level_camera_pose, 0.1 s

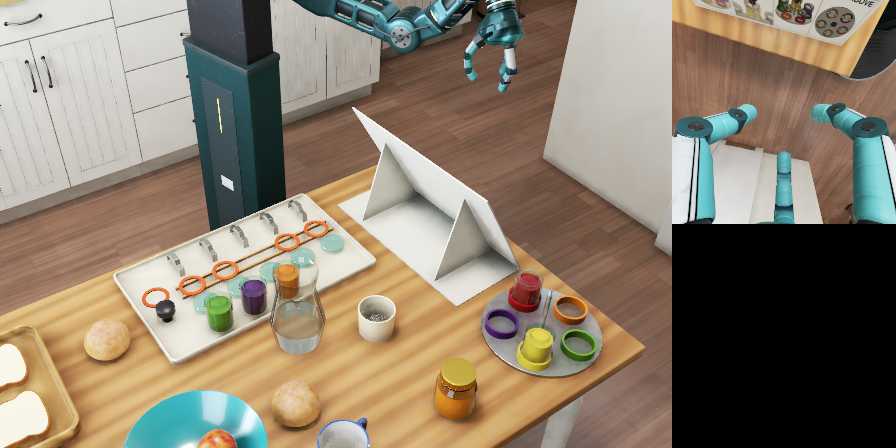R 356 840 1500, 0 100 0, -34 0 94, 69, tips 0 -43 153, 37 21 153, -37 21 153. Base. Camera 1155, 0 65 76, 100 0 0
R589710625500600500466500594069t500500500i500500500m500500500 B500500500

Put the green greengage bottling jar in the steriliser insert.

B486500501
